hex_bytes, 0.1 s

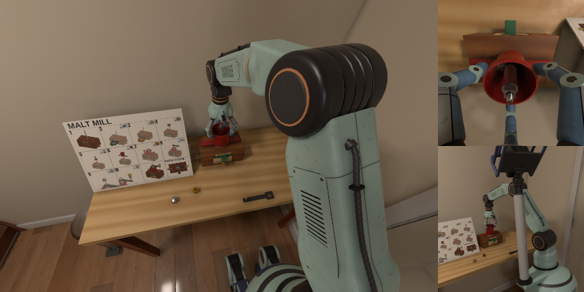R 6 490 487, 1 100 -1, -95 1 32, 76, tips 0 -46 146, 38 23 146, -41 23 146. Base. Camera 1458, 0 77 63, 100 0 0

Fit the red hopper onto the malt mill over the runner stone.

80080080080080080092A800800800800800800800800800800800800
